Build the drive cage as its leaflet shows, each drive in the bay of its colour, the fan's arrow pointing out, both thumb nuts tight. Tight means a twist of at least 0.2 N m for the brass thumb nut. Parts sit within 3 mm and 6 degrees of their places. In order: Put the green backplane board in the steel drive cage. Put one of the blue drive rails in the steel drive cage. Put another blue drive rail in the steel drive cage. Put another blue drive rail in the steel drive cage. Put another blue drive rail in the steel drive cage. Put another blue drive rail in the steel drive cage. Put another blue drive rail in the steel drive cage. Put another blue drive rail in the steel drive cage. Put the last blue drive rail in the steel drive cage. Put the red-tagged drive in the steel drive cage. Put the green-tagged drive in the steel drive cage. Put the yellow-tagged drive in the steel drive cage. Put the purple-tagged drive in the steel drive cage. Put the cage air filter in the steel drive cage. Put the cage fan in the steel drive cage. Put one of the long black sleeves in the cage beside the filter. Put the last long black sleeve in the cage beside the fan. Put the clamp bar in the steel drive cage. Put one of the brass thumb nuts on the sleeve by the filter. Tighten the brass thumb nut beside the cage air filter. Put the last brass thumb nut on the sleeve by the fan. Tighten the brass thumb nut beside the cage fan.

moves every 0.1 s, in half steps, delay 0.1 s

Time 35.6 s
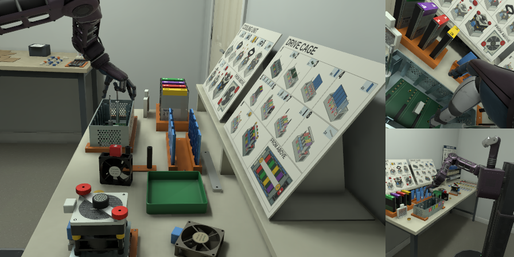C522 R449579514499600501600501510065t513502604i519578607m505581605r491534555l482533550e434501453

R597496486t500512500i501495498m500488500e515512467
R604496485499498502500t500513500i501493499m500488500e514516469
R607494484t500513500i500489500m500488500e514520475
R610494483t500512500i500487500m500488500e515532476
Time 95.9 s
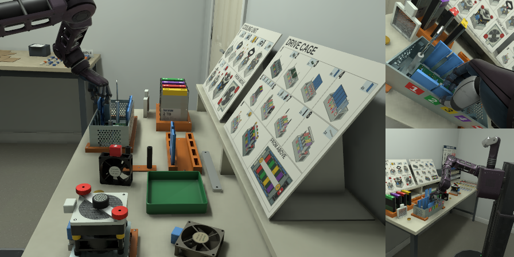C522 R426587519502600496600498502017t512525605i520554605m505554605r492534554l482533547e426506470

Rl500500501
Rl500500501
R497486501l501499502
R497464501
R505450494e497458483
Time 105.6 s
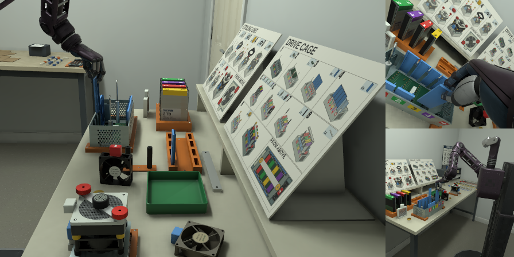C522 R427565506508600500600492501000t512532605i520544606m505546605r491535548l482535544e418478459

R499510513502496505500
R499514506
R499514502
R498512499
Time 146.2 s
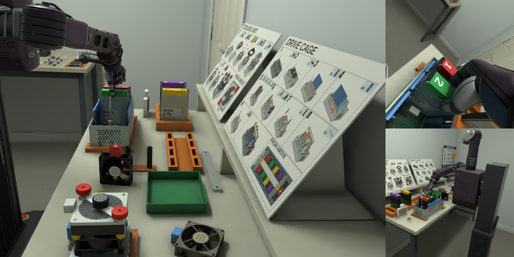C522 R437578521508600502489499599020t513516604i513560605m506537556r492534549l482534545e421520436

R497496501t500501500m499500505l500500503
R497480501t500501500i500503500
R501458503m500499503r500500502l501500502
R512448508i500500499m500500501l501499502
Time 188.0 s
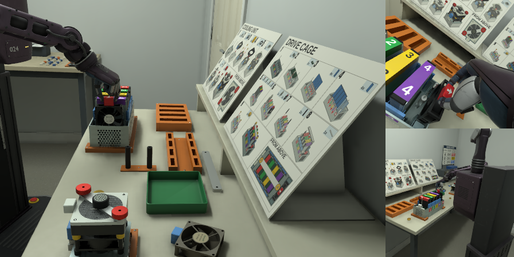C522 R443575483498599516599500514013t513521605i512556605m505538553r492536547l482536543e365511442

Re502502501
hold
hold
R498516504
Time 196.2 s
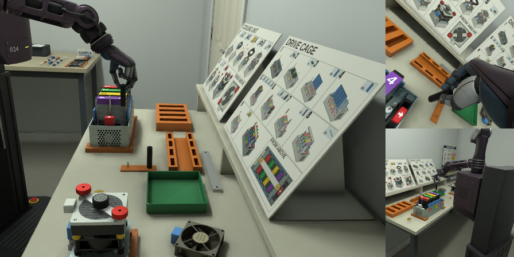C522 R454560483500600499599500511007t513527604i520546605m506549606r491535550l482534546e373499451

R465486614e522468534
R466486616e525468540
R466486615e529470547
R466484616e532470555
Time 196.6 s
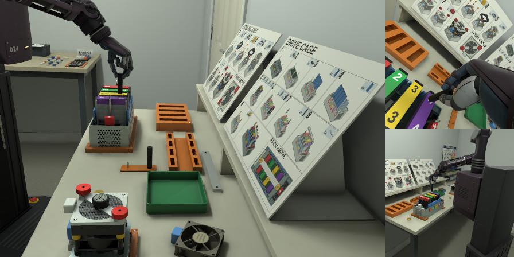C522 R447557506500600499599500511007t513527604i520546605m506549606r491535550l482534546e378493459

R464486616e532470559
R465486612m499495498e532472564
R468486606e530476567
R473488587e524482558
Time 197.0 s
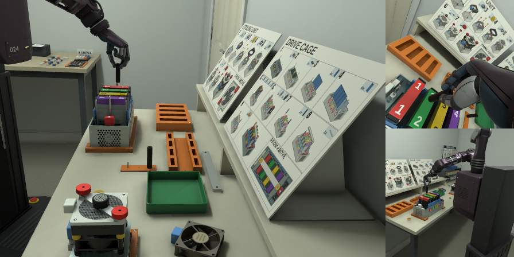C522 R440554528500600499599500511007t513527604i520545605m505549606r491535550l482534546e384487472

R479492568e517486548
R486504544
R491516524
R496516509
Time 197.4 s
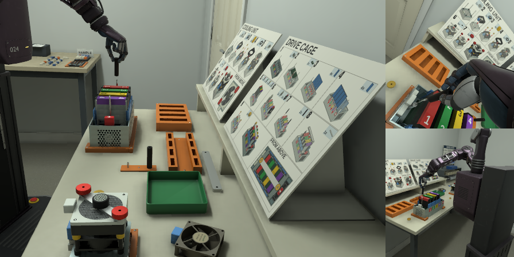C522 R436555540500600500599500511007t513527604i520545605m505548606r491535550l482534546e387486480

R499508502
R499502502
hold
hold
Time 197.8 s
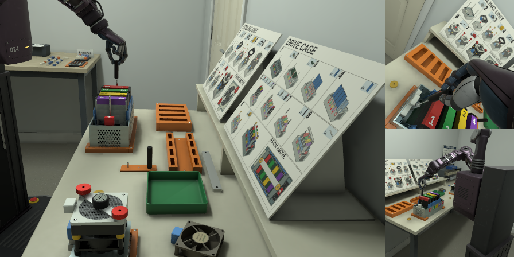C522 R436556541500600500599500511007t513527604i520545605m505548606r491535550l482534546e388486480

R499502502498500499500
R499504502497500496500
R499506502495498496500
R498506504495498496500
R499510502
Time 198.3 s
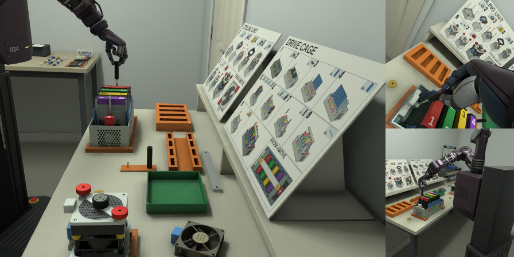C522 R436557540502600497599498512007t513527604i520545605m505548606r491535550l482534546e388487481

R499514502
R499516502
R499514502
hold
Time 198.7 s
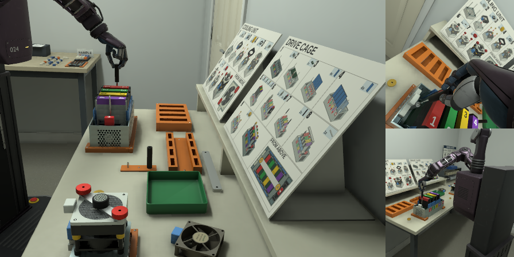C522 R437560540503600497599498512007t513527604i520545605m505548606r491535550l482534546e390488481

hold
R498500504
Rt498505499i500499500
hold
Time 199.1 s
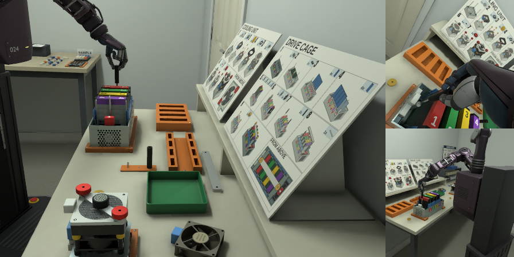C522 R437560541503600497599498512007t512527604i520545605m505548606r491535550l482534546e390489481

R499508502
R499526502
R499542502
R499552502e518528508
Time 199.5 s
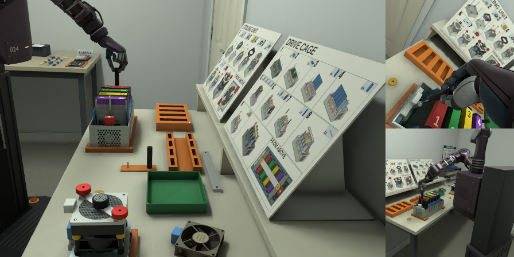C522 R437566541503600497599498512007t511527604i520545605m505548606r491535550l482534546e392492481

R499554502e519536502
R499554502e520552494
R500548500e518554491
R501538498
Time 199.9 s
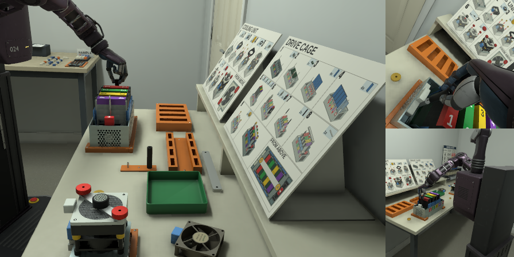C522 R436576541502600497599498512007t512526604i520545605m505548605r491535550l482534546e395501481

R500524500t500503500m500498499
R500510500t499500500m500501500
Rt500498500i500502500m500503500
Rt500496499i500505500m500505500
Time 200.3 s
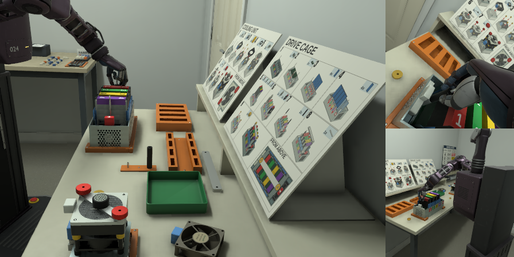C522 R436578541503600497599498512010t512525605i520545605m505549605r491535550l482534546e396503481

Rt500493500i501511500m500508500r500500501l500500501
Rt500494500i500512500m500506500r500499503
Rt501500500i500507500r500499504l500500501
Rr500499503l500500501
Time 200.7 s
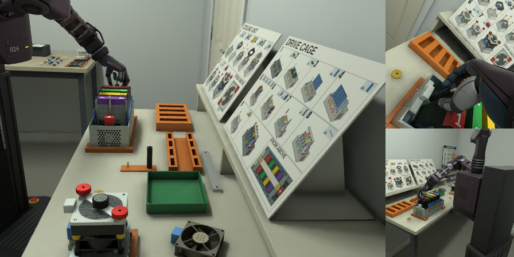C522 R437579540503600497599498512025t512519604i520557605m505556605r492534553l482534547e396503481

Rl500500501
Rt500501500i500499500r500500501l500500501
Rr500500501l500500501
Rl500500501
Rl501499502
R499494502
R497478501
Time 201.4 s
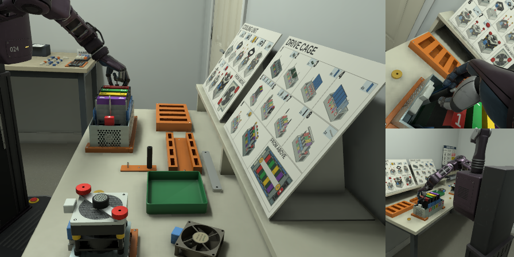C522 R437578540503600497599498512022t513522604i520556605m505557605r492534555l482533549e396503481

R497456501
R497442496500502500500
R498438490500504500500
R497452472500506500500
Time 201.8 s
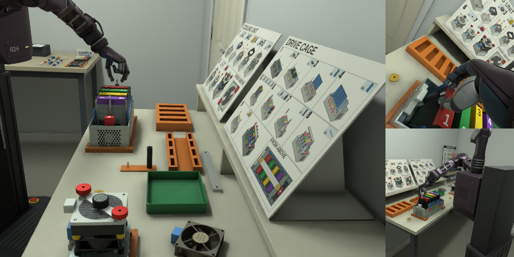C522 R436568539503600497599497511022t513522604i520556605m505557605r492534555l482533550e393497479

R499468451500510500500t500497500i500503500m500503500e470476464
R500482429501514503500e466484451
R500488414501518503500e459492441
R499494402501520503500e455500435
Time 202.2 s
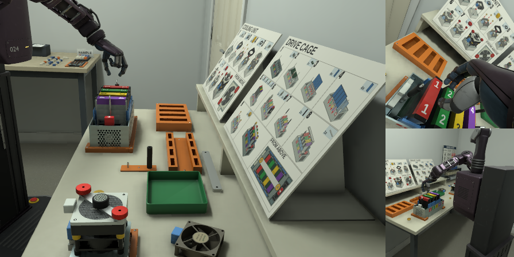C522 R437563526502600498600498502027t513519604i520559605m505559605r492534555l482533550e386493469

R500492396502520501500e450504432
R497492397502520501500e446506435
R497494397502520501500e446508442
R498494404500520500500
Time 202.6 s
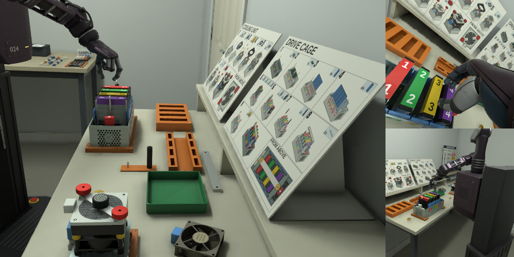C522 R436562502501600500599499486028t513519604i520559605m505560605r492534555l482533550e375495456

R499494413500518500500
R499494431499514502500
R499496449499510502500
R501498474500506500500
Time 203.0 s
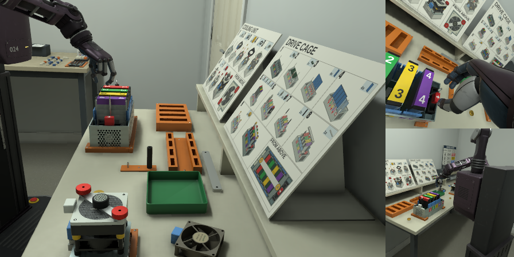C522 R436561490500600500597500477028t513519604i520559605m505560605r492534555l482533550e368497449

hold
R499498502
R498498504
hold
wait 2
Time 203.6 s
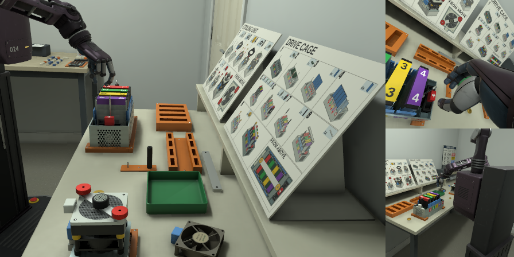C522 R436561488500600500597500476028t513519604i520559605m505560605r492534555l482533550e367497448

B502495503
B505486509
B509477515
B513469520
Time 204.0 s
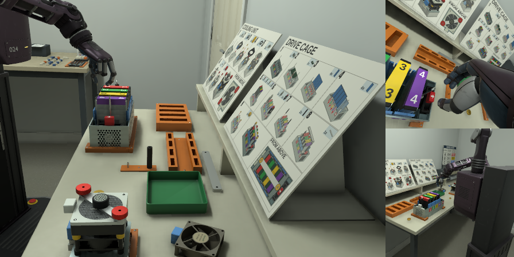C522 R438561486500600500598500479028t513519604i520559605m505560605r492534555l482533550e370497444

B517460525
B519454529
B522448533
B524444535
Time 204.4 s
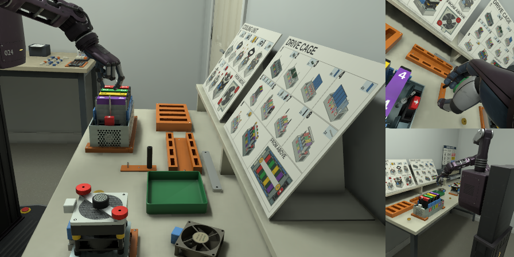C522 R448561476500600500599500487028t513519604i520559605m505560605r492534555l482533550e383497428

B525442537
B524442537
B524442537
B523445535
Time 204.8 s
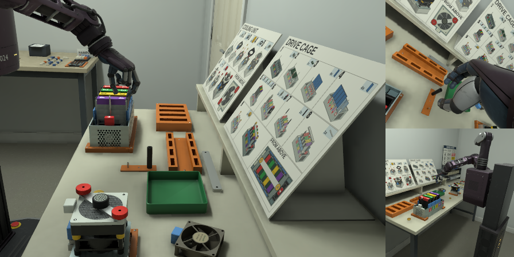C522 R461561463500600500600500499028t513519604i520559605m505560605r492534555l482533550e402497408

B522448533
B520453530
B516461525
B513469519
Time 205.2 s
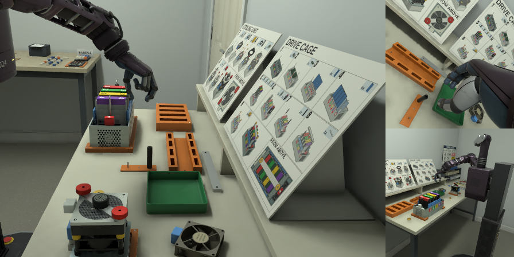C522 R473562454500600500600500508028t513519604i520559605m505560605r492534555l482533550e419497395

B509477514
B505487509
hold
hold
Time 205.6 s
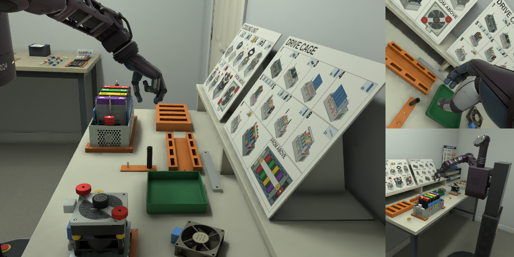C522 R476561452500600500599500511028t513519604i520559605m505560605r492534555l482533550e425497391

hold
hold
hold
hold
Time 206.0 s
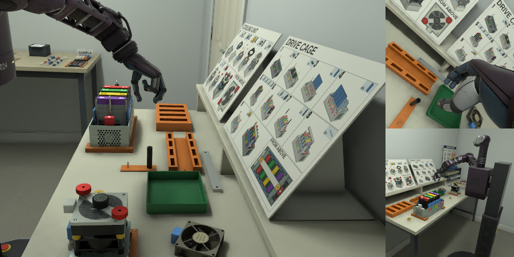C522 R476561452500600500599500511028t513519604i520559605m505560605r492534555l482533550e424497391

hold
R498484504
R499474502
R499488502
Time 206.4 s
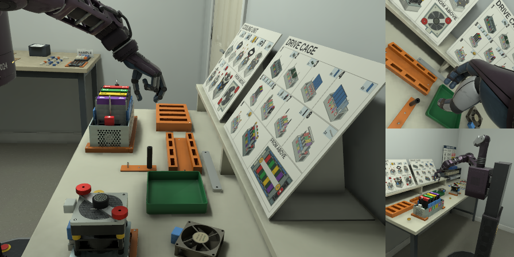C522 R476558452500600500599500511028t513519604i520559605m505560605r492534555l482533550e424496391

R498516504
R501546507
R502570510
R502588510
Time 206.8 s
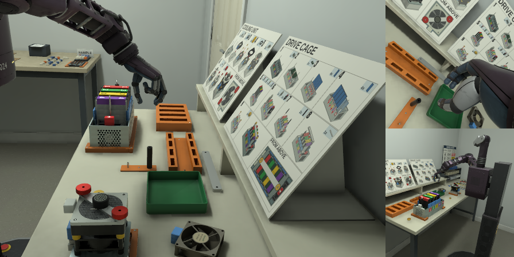C522 R477566453500600500599500511028t513519604i520559605m505560605r492534555l482533550e426500392

R502596510e528568506
R502590510500498500500e523564507
R502580510
R501564507
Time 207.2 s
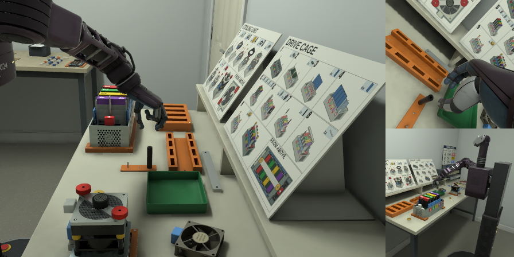C522 R477585454500600500599500511028t513519604i520559605m505560605r492534555l482533550e432512394

R498546504
R496524503
hold
hold
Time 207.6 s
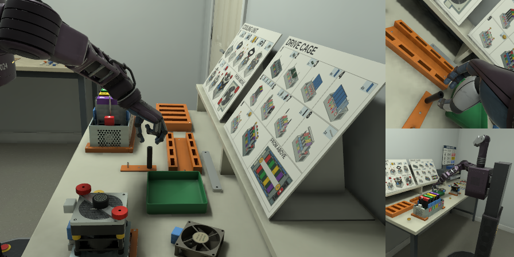C522 R477591455500600500599500511028t513519604i520559605m505560605r492534555l482533550e433516395

R499498502
hold
R499508502
R499526502
R500538500t500505500i500494500m500495500
R500532500
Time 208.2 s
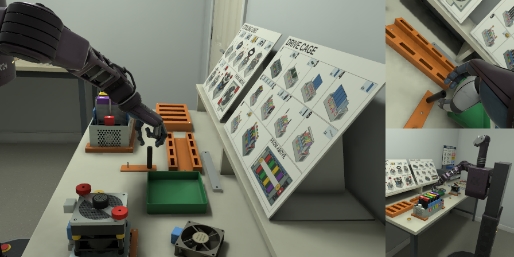C522 R478596455500600500599500511026t513520604i520558606m505559605r492534555l482533550e434519396

R497520501t500505500i500494500m500495500
R497508501501500498500t500504500i500494500m500495500
R497502501t500504500i500494500m500495500
Rt500504500i500494500m500495500
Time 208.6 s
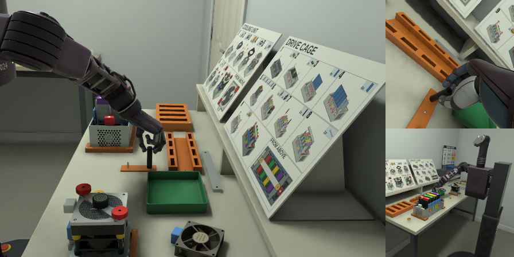C522 R478598455500600500599500512013t513526604i520550606m505552605r492534555l482533550e434522396

Rt500504500i500494500m500495500
R499496502t500499500i500493500m500495500e501490503
R499476502t500504499i499498499m500498499
R496452503t500507498m500498498r500500498l500500498
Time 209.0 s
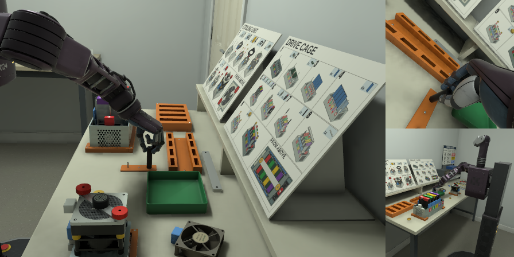C522 R478597455500600500599500511008t513525605i521544606m505548606r492534555l482533550e434520396

R493424506t501509498i499499499m500497498
R489406510r500500497l500500498
R479398521i499496499l500500498e487434500
R467402533t500506499r500500498
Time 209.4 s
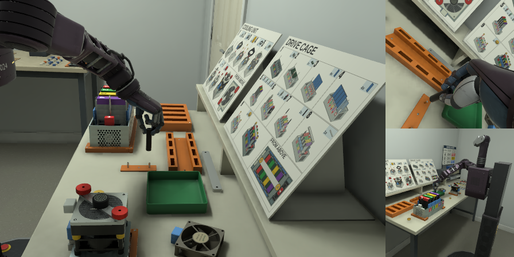C522 R475577457501600501599499511007t513528604i520546606m505549606r492534552l482533547e431510394

R454412547
R443426557
R434442566
R429452573i500498499r500501499l500501499e508440563
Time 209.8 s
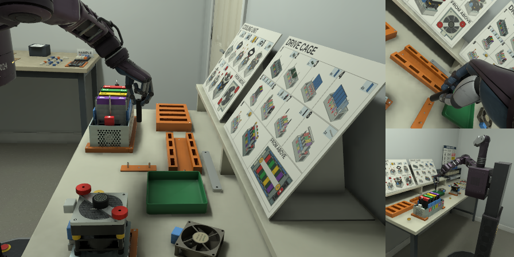C522 R465564467501600501599499511007t513528605i520545606m505549606r492534551l482533546e431499400

R426460578e500418586
R426462578e488408592
R429466571e478418589
R436468563e476436579
